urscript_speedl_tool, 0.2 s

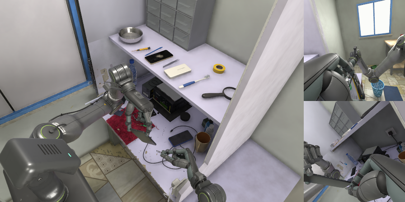R 81 790 447, -89 25 37, 39 3 92, 0, tips 18 48 148, 20 61 150, 7 52 81, -12 49 72, -26 48 66. L -32 689 497, -2 85 -53, -86 25 44, 45, tips 21 -14 148, 20 -98 149, 8 -54 74, -12 -51 67, -26 -50 61. Camera 1131, 2 72 69, 100 -3 0

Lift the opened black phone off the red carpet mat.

speedl(in_tool([0.010, -0.025, 0.022, 0.12, 0.03, -0.01]), a=5) # right
rq_move(255) # right
set_thumb([0.000, 0.000, 0.000]) # right
set_index([0.000, 0.000, 0.000]) # right
set_middle([0.000, 0.000, 0.000]) # right
set_ring([0.000, 0.000, 0.000]) # right
set_little([0.000, 0.000, 0.000]) # right
speedl(in_tool([0.039, -0.005, 0.003, -0.02, 0.35, -0.05]), a=5) # left
rq_move(190) # left
set_thumb([0.000, 0.000, 0.000]) # left
set_index([0.000, 0.000, 0.000]) # left
set_middle([0.000, 0.000, 0.000]) # left
set_ring([0.000, 0.000, 0.000]) # left
set_little([0.000, 0.000, 0.000]) # left
